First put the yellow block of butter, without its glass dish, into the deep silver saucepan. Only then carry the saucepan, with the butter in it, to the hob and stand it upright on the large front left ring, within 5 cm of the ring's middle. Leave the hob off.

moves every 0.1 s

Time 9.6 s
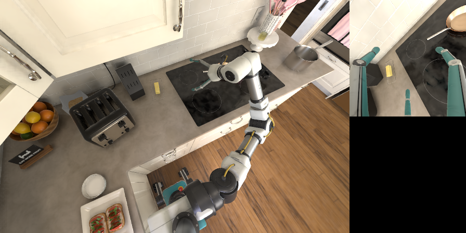C564 R537653393466571561556568452175t500404700i583548700m417548700e610665317

R415549516480498502500e441509540
R416542508483498499500e440503536
R419536501486498497500e441499531
R425530497488499495500e443495526
R432525494490499494500e447493521
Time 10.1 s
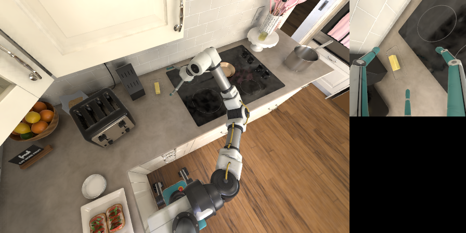C564 R500675397465586536557551435175t500404700i583548700m417548700e585666332

R440521492492499493500e451491517
R450516491495499494500e460492512
R459512491497500494500e466491509
R469509493498500495500e474492506
R477506494498500496500
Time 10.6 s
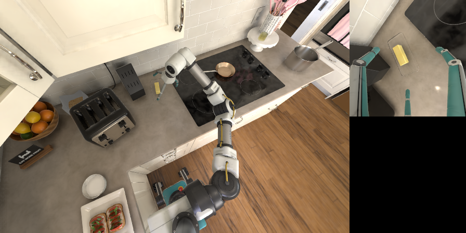C564 R481682394472592529561540432175t500404700i583548700m417548700e567662338

R486503496
hold
hold
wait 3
R499498498
R499498497
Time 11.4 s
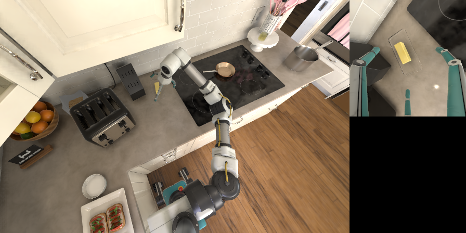C564 R476684393474593527562537431175t500404700i583548700m417548700e564661339

hold
hold
R500498498
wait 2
R498499500t500505500i495497500m505497500
R497501502t500511500i490495500m509495500
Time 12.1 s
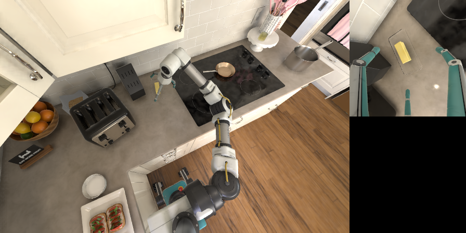C564 R476684392474593527562537431175t500405700i582547700m418547700e564661339

R495503504t500512500i490494500m510494500
R494504506t500511500i491495500m509495500
R493505507t500511500i491494500m510495500
R493505507t500511500i491494500m510495500
R493505507t500511500i491495500m509495500
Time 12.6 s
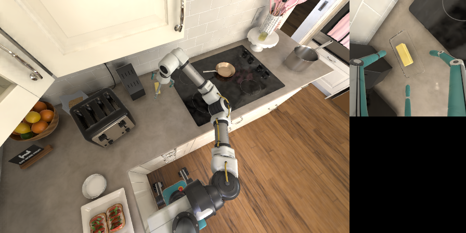C564 R474686395474593527562537431142t500423700i567539700m433539700e562661339

R493504507501500500500t500511500i490495500m509494500
R493504507t500511500i490495500m509494500
R493504507t500511500i490494500m510494500
R493505507t500511500i490494500m510494500
R494506507t500511500i490494500m510494500
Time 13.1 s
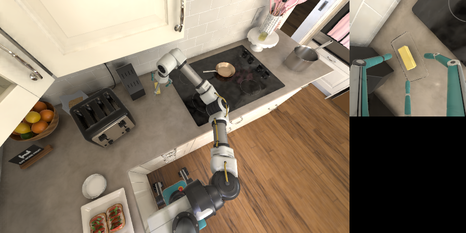C564 R471689399474593528562538431103t500443700i550529700m449529700e559661339

R494507507t500512500i490494500m510494500
R494508506t500501500i498499500m502499500
R494509505t500506499i493496499m508496499
R494511504t500502500i498499500m502499500
R495513504t500505500i496498500m504498500
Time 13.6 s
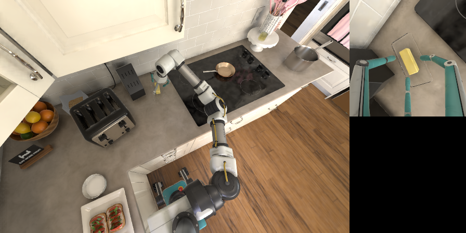C564 R469693402474593528562538431079t500454699i540523699m461523699e557663340

R495514504t500505500i494496500m506497500
R496512503t500501500i499499500m501499500
R497510502
hold
hold
